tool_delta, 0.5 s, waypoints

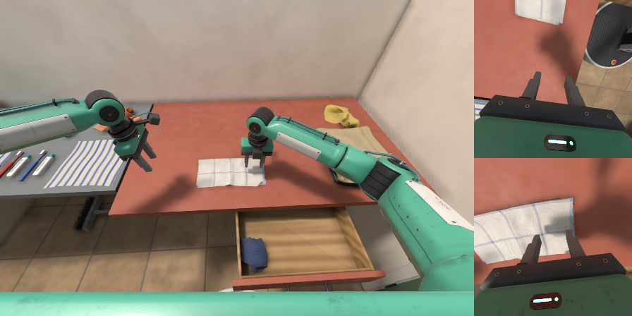R 67 577 483, -4 100 0, 100 4 0, 48. L -283 469 402, 18 98 2, 6 1 -100, 46. Base. Head 0 48. Camera 1444, 0 75 67, 100 0 0

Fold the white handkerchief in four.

R501541525501500500500 L500500500 B500500500 E500500
